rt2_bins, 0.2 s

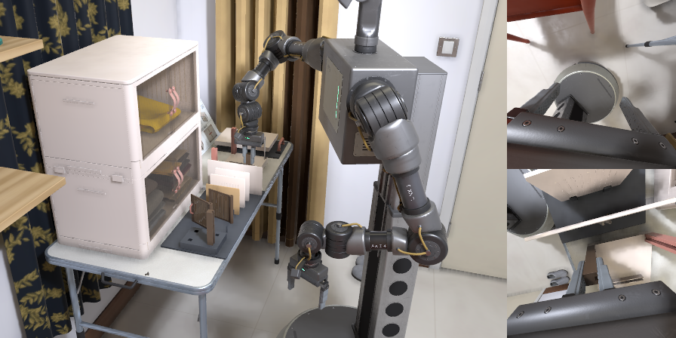R 344 -463 122, 0 0 -100, 93 -36 0, 19. L 209 211 -10, 0 -1 -100, 65 -76 1, 110. Base. Camera 460 1413 1006, -6 -90 -44, -100 6 2

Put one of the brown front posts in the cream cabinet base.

0 128 128 128 128 128 128 254 128 128 128 128 128 128 0 128 128 128
